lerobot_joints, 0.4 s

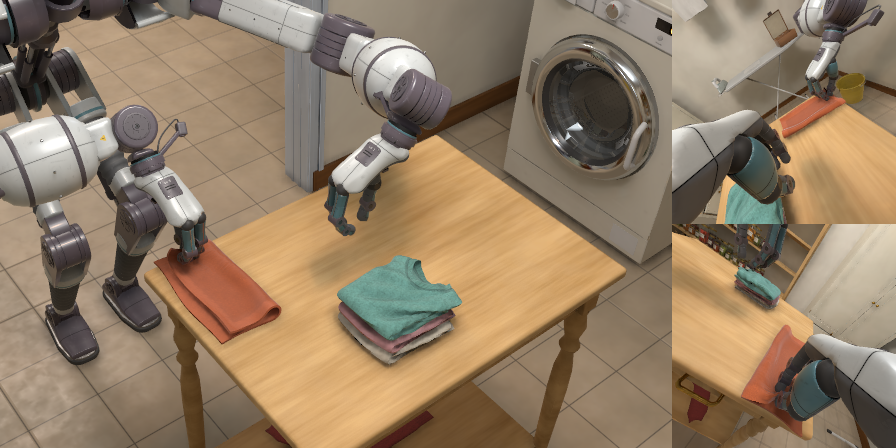R joints 116 43 -85 127 42 -88 83, 681 -54 830, 7 -1 -100, 100 0 7, 0, tips 22 48 153, 31 67 154, 6 62 152. L joints 114 32 -56 65 101 -92 -58, 886 179 940, 0 0 -100, -1 100 0, 20, tips 21 -38 153, 30 -79 154, 6 -79 154. Torso joints 283. Base. Camera 1869 -675 2073, -58 48 -66, 62 79 3
{"right_j1.pos": 116.1, "right_j2.pos": 42.6, "right_j3.pos": -85.4, "right_j4.pos": 127.2, "right_j5.pos": 42.2, "right_j6.pos": -88.5, "right_j7.pos": 83.5, "right_grip.pos": 0, "right_thumb_x.pos": 22.2, "right_thumb_y.pos": 47.5, "right_thumb_z.pos": 152.6, "right_index_x.pos": 30.8, "right_index_y.pos": 66.6, "right_index_z.pos": 154.3, "right_middle_x.pos": 5.7, "right_middle_y.pos": 62.2, "right_middle_z.pos": 152.3, "left_j1.pos": 114.1, "left_j2.pos": 32.3, "left_j3.pos": -55.5, "left_j4.pos": 64.5, "left_j5.pos": 100.7, "left_j6.pos": -91.9, "left_j7.pos": -57.9, "left_grip.pos": 17, "left_thumb_x.pos": 21.4, "left_thumb_y.pos": -37.7, "left_thumb_z.pos": 153.1, "left_index_x.pos": 29.9, "left_index_y.pos": -78.5, "left_index_z.pos": 154.1, "left_middle_x.pos": 5.9, "left_middle_y.pos": -78.6, "left_middle_z.pos": 154.4, "t1.pos": 282.6, "forward.pos": 0.0, "left.pos": 0.0, "turn_left.pos": 0.0}

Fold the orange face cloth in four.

{"right_j1.pos": 116.3, "right_j2.pos": 42.4, "right_j3.pos": -85.2, "right_j4.pos": 126.8, "right_j5.pos": 43.3, "right_j6.pos": -88.9, "right_j7.pos": 82.9, "right_grip.pos": 5, "right_thumb_x.pos": 21.3, "right_thumb_y.pos": 36.4, "right_thumb_z.pos": 152.7, "right_index_x.pos": 30.0, "right_index_y.pos": 81.6, "right_index_z.pos": 154.4, "right_middle_x.pos": 5.8, "right_middle_y.pos": 78.3, "right_middle_z.pos": 153.3, "left_j1.pos": 114.1, "left_j2.pos": 32.3, "left_j3.pos": -55.5, "left_j4.pos": 64.6, "left_j5.pos": 100.7, "left_j6.pos": -91.9, "left_j7.pos": -57.9, "left_grip.pos": 17, "left_thumb_x.pos": 21.4, "left_thumb_y.pos": -37.6, "left_thumb_z.pos": 153.7, "left_index_x.pos": 29.9, "left_index_y.pos": -78.5, "left_index_z.pos": 154.1, "left_middle_x.pos": 6.0, "left_middle_y.pos": -78.4, "left_middle_z.pos": 154.3, "t1.pos": 282.6, "forward.pos": 0.1, "left.pos": 0.1, "turn_left.pos": 0.0}
